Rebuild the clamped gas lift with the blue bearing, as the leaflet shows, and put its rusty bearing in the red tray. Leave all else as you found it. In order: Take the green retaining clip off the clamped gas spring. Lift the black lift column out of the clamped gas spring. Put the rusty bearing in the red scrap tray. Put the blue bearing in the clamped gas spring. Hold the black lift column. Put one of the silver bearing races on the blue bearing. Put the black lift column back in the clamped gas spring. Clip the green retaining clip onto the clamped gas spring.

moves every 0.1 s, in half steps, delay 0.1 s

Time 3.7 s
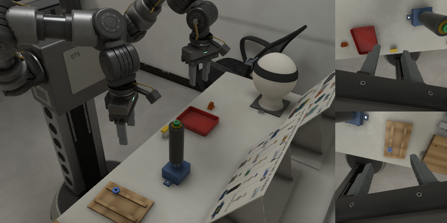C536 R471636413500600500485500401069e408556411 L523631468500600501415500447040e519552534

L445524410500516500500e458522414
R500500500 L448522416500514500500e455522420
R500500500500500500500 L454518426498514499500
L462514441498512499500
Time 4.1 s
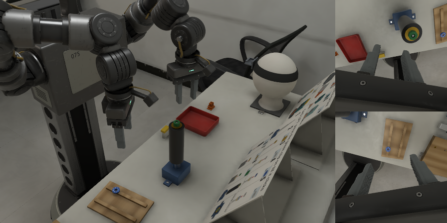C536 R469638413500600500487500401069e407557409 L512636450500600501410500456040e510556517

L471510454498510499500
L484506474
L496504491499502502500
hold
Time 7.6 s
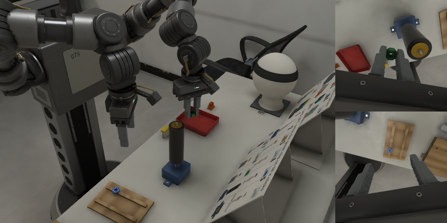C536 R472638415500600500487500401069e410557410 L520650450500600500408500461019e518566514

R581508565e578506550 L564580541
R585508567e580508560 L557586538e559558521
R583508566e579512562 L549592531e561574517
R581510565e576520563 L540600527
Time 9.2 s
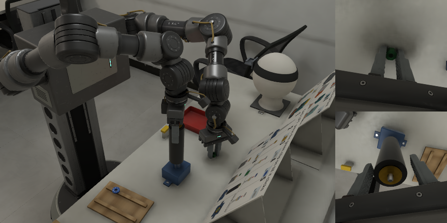C536 R506661442500600500487500401069e446573428 L542709464501600500408500461019e543608517

hold
R500498500 L500502500500500500521
R501498503
hold
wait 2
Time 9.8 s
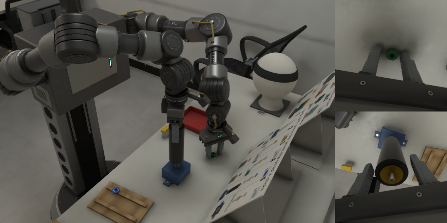C536 R506661442500600500487500401069e446573428 L542709464501600500408500461039e543608517

hold
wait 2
R500498500502498501460
R500498500502498501460
R500500500500500500460
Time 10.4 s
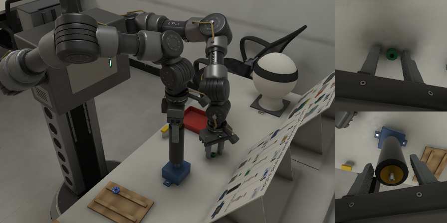C536 R506661442500600500488500401069e446573428 L542709464501600500408501461039e543608517

R500500500500500500460
R500500500500500500460
R500500500500500500490
R500500500500500500490
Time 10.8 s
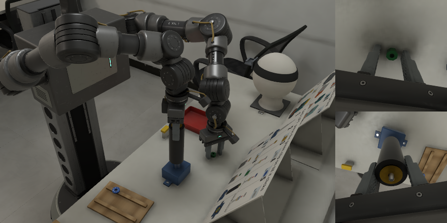C536 R506660442500600500488500401049e446573428 L542709464501600500408501461039e543608517

R500500500500500500490
L496502498
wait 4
R500478500 L496502498500500500503
R500454500
R500422500501500498500
R499400502
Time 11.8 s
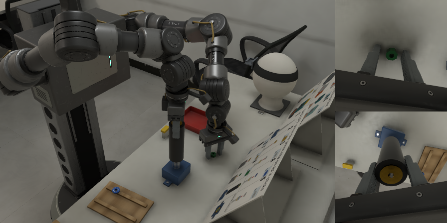C536 R506657442499600500488500401049e445571429 L542709464501600500408501461041e543608517

R499384502
R500382500e478442558 L497498501
R500386500e480446566 L497480501
R500394500e487456570 L498454499500502500500
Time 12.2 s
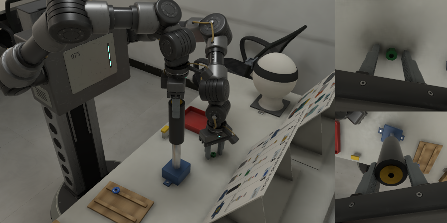C536 R506635442500600501488501401049e441561438 L542709464501600500408501461042e543608517

R497406501498498499500e491466567 L496422496500504500500
R494420504498494499500e491472558 L490402493500504500500
R479450505500490500500e479474525 L482392491500504500500
R462484508500486500500 L472392484500506500500
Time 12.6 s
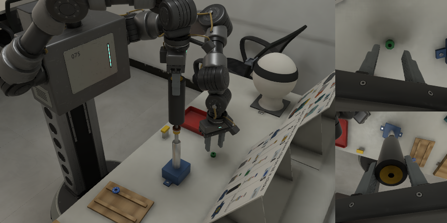C536 R505615443500600500491500400049e437552452 L541693463501600500407500463042e541594520

R444524510500484500500 L464394478502506501500
R430550514500484500500 L456394471502506501500
R424570518502486501500 L451400469502506501500e454436484
R426576519502486501500 L447404467500506500500e449438481
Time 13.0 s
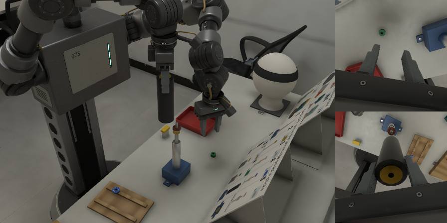C536 R496619445500600500500500400049e429549441 L534674460500600500406500467042e536585519

R429584521502484501500 L442406464500506500500e443442476
R432586520502484501500e479528434 L440412463500506500500e440450472
R438592516502484501500e492534445 L436414462e429444471
R446596513501484503500e505540453 L436420462500504500500e421444474
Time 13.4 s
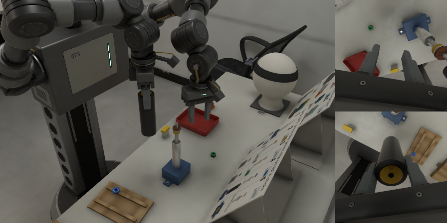C536 R481637448501600500511500401049e423554423 L523655452500600500404500471042e525573514

R456600512501484503500e519546462 L440432463500506500500e426456474
R463602511499484502500e529550470 L444452465500506500500e438474471
R476602508500484500500e536554473 L453484472500506500500
R484596505502486501500e538556479 L464516478500506500500
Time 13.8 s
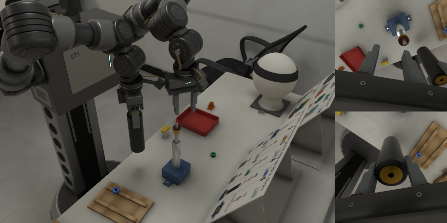C536 R472657451500600500522500402049e426563415 L511641445501600500403501474042e511564509

R492584503502488501500e538554487 L479546487
R497570501500492500500e531546491 L491562496499502502500
R499550502500494500500 L500560500499502502500
R499534502 L502544501
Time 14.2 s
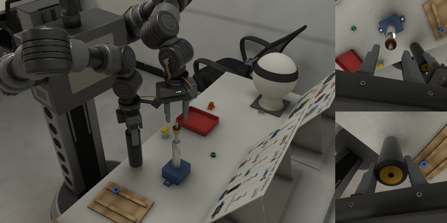C536 R470675451500600501530501405049e433574412 L505648442501600500403501477042e510568505

L500522500
R498504499 L497508501
hold
hold
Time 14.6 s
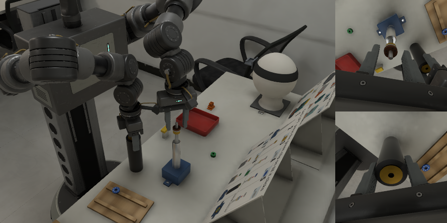C536 R470680451500600501532501405050e435578411 L506654442500600500402500478042e513571504

hold
R499502502500500500519 L500504500
L499506502
hold
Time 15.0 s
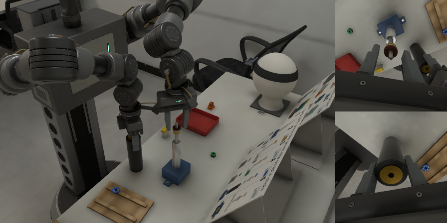C536 R470680451500600500531500405050e435578411 L506655442500600500402500478042e513571504

L502502501
hold
R500498500 L500500500
hold
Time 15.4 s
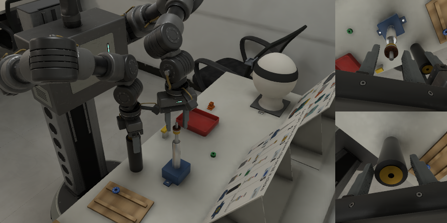C536 R470680452500600501532501405068e435578411 L506655442500600500402500478042e513572504

hold
R500500500
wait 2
L500500500500500500477
hold
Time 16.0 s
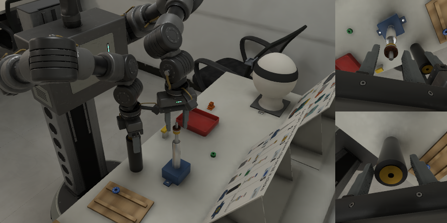C536 R470680452500600501532501405068e435578411 L506655442500600500402500478042e513572504

hold
hold
hold
hold
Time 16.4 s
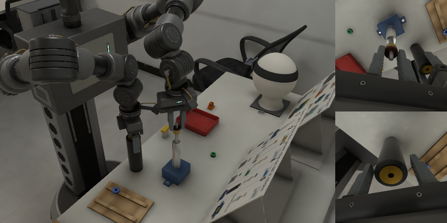C536 R470680452500600501532501405068e435578411 L506655442500600500402500478024e513572504

L499500502500500500494
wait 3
R500480500 L500492500
R500458500 L500484500
R500438500 L500476500
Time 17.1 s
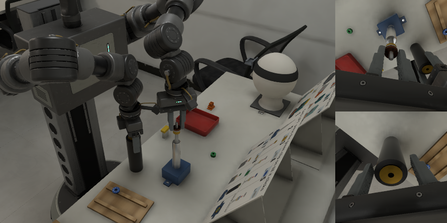C536 R470679451500600501532501405068e435577411 L506655442500600500402500478024e513572504

R497436496 L497476501
R490446479e459462497 L500484500
R481468457e453476483 L500494500
R468492430
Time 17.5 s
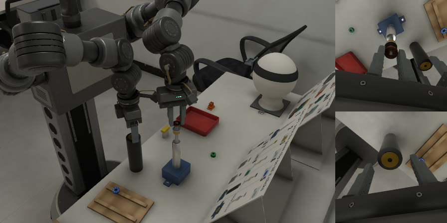C536 R469667450500600501532501405068e428569411 L506651442500600499402500478024e512569505

R461512413
R456532409
R460548415
R467570432e475546456
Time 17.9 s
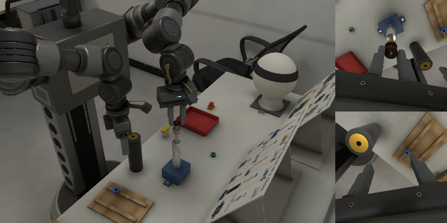C536 R462669434500600501532501405068e416571401 L506651442500600500402500478024e512569505

R477586448
R485590468
R492584480
R496570491
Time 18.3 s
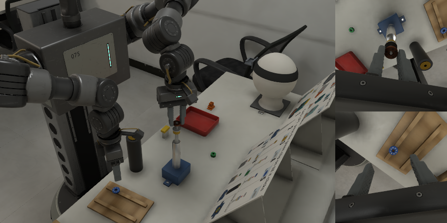C536 R457685423500600501532501405068e413583393 L506651442500600500402500478024e512569505

R497554496
R500528500
hold
R501500503
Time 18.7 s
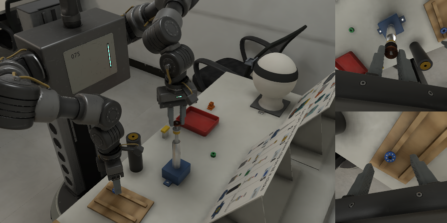C536 R456696421500600501532501405068e416592390 L506651442500600500402500478024e512569505

hold
hold
R497520501500502500474
R496538503
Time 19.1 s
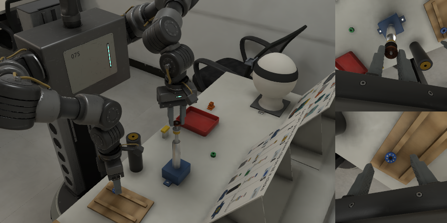C536 R456696422500600501532501405068e416592390 L506651442500600500402500478024e512569505

R496544503
R496536503
R496522503
hold
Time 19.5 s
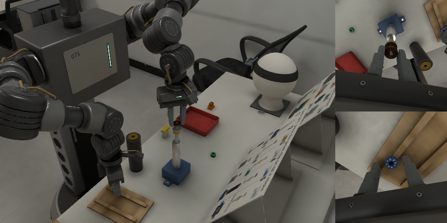C536 R455704422500600501531501405042e418598389 L506651442500600500402500478024e512569505

R500500500
hold
hold
R500500500497500501476
hold
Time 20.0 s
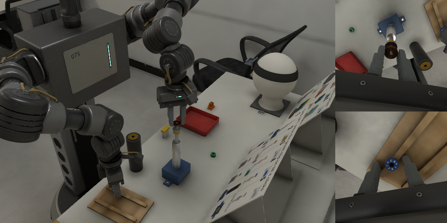C536 R455705422500600501531501405042e418599389 L506651442500600500402500478024e512569505

R499500502500500500500
hold
hold
hold
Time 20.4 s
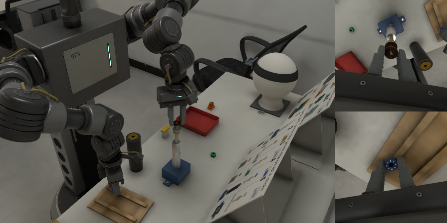C536 R455705422500600500531500405024e419599389 L506651442500600500402500478024e512569505

R500498500500500500492
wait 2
R500500500
hold
R500496500 L500496500
R500478500500502500500 L500480500
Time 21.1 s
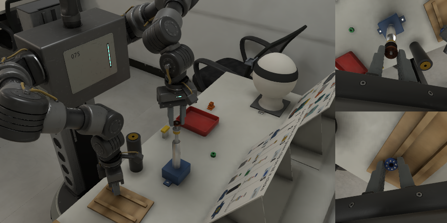C536 R455705422500600500531500405024e419599389 L506651442500600500402500478024e512569505

R502454501500506500500 L500464504
R511426505498510499500 L504464520
R521406511500514500500 L512480539
R540400518499516502500 L522510563502500501500e545490549
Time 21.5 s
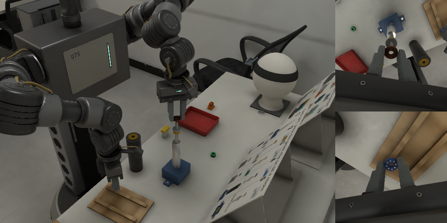C536 R456696422500600500527500404024e417593390 L506645443500600500402500478024e511566507

R556404521499516502500 L531536580e565502562
R567412527499514502500 L535552591e575514569
R575414529500516500500 L533558595e576522572
R578420532500516500500 L530558596
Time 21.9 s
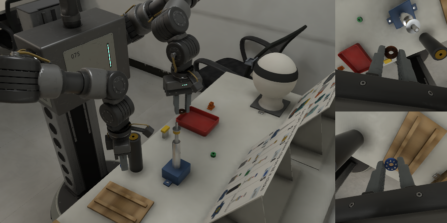C536 R466677426500600500517500401024e419579397 L511651458500600500402500478024e523566518

R581424531500516500500 L530556596
R582426532500514500500 L533558595
R584428533501514498500e546464570 L533558595
R582428532500516500500 L533558595
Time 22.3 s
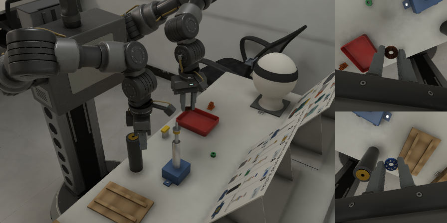C536 R482661433499600500506500400024e428572409 L518662477500600500402500478024e537572533

R580428533498516499500 L531558594e542530572
R572436530498516499500 L533558595
R564450525501514498500 L531558594
R549476518501512498500 L529556586
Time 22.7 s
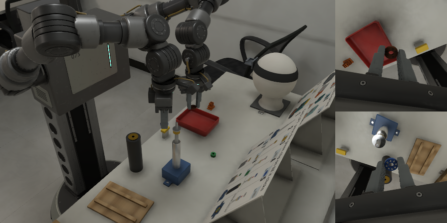C536 R498647439499600500495500400024e437566425 L525675496500600500402500478024e546579548

R536500513500508500500 L525554575
R520508505 L519550556
R506504501500502500500 L513544538
L504526518
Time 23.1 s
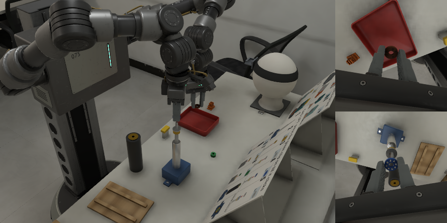C536 R506644442499600500489500401024e443567433 L530686512500600500402500478024e552589561

hold
L500500500
hold
hold
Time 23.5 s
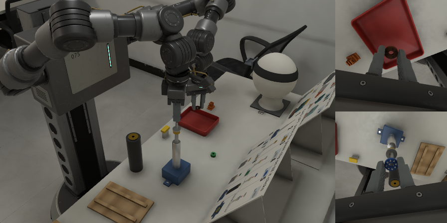C536 R506644442499600500488500401024e443567433 L531689514500600500402500478024e553591563

R500510500 L500516500e502504492
R500520500498500499500 L498534499
R500524500 L499554497
R500522500 L501562498e518564491
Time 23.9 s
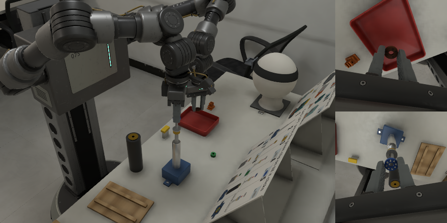C536 R506646442500600500488500401024e444568432 L531692514500600501402500478024e554593561

R502520501 L500560500498500499500e516566495
R502520501 L499552502
R499522502 L500538500
R499524502 L500528500
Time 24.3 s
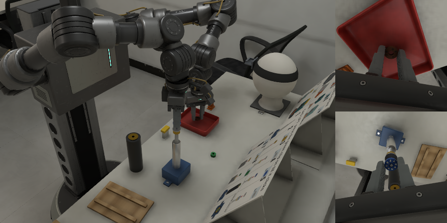C536 R506650442500600499488499401024e445570430 L531704514500600500402500478024e557604559

R501520503 L502514501
R501512503
R501506503 L499502502
hold
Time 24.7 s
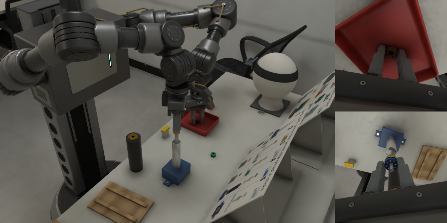C536 R506654442500600499488499401024e446572429 L531708514500600500402500478024e557607559

hold
hold
R501500503503500499518 L500502500500500500518
hold
R501500503500500500500
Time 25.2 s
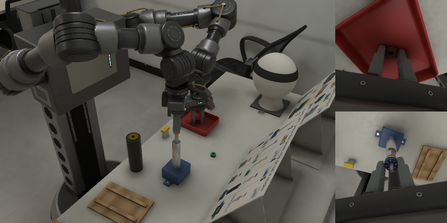C536 R506655442500600499488499401024e445572429 L531708514500600500402500478028e557607559

hold
hold
hold
hold
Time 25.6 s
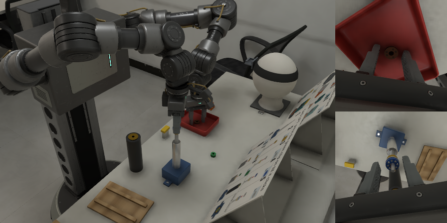C536 R506655442500600499488499401042e446573429 L531708514500600500403500478042e557607558

hold
R500480500500500500526 L500482500
R498462499 L500460500
R495450502500496500500 L498436499
R485454504500490500500 L498420495
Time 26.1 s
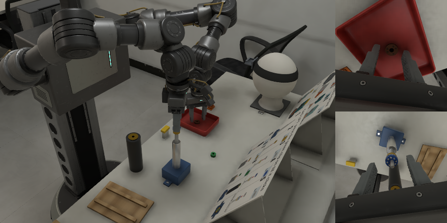C536 R506650442500600499488499401063e445571430 L531703514500600500402500478042e557605559

R467476508500482500500e469470491 L504414479e482434500
R445502511500478500500 L507418459
R426528514500476500500 L510434436
R415544518502476501500 L513452421
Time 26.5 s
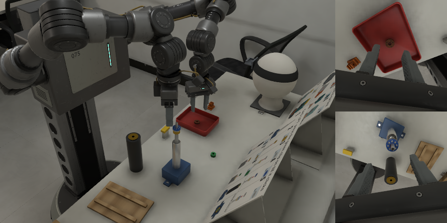C536 R496648445500600499503499400068e437565425 L532685506500600500402500478042e553591558

R411552521502474501500 L513468420
R413552521502474501500e466512452 L512478428
R420546521500476500500 L509486442
R428540518500478500500 L506490456
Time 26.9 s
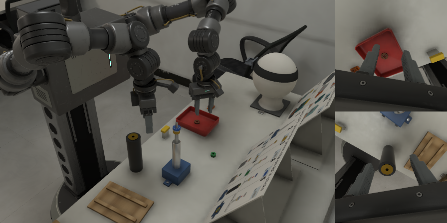C536 R481657448500600500519500402068e432567417 L534680493500600500402500478042e550588549

R444532514502480501500 L505494476
R456526512501484503500
R476514508
R491504504
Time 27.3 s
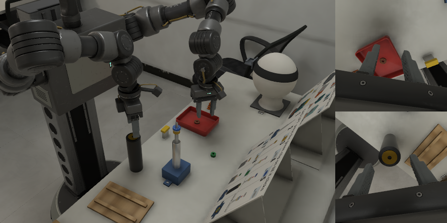C536 R470663451500600500531500405068e428569412 L535679488500600500402500478042e549588544

R499500502500500500500
hold
hold
R500522500
